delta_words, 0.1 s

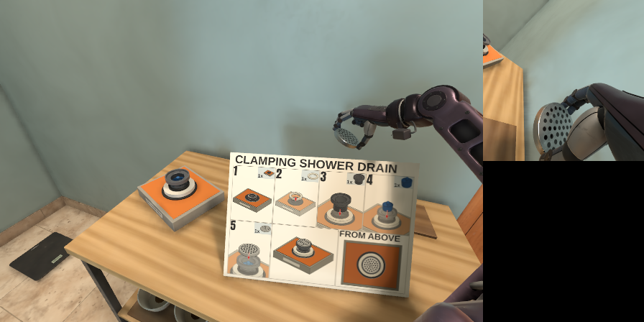R 285 254 541, -15 91 39, -58 -40 71, 63, tips 12 1 105, 20 77 105, 5 77 105, -9 35 47, -18 35 43. Base. Head -41 31. Camera 525, 0 52 85, 100 0 0

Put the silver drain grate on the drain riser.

R left 59 up 4 away 10 tipaway 1 ccw 2 tipleft 1 close 15t501519500i499491500m500491499r500500500l501499501
